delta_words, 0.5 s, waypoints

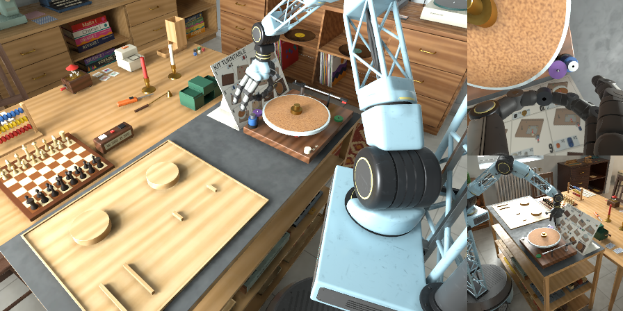R 96 753 1193, -6 100 -4, -85 -7 -51, 21, tips 0 -25 157, 30 96 176, 0 20 160, -30 95 176. Base. Camera 1709, -1 67 74, 100 1 0

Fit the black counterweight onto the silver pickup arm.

R right 150 up 18 away 143 cw 1 close 14t500512494i500500500m500480490r500500500 B500500500
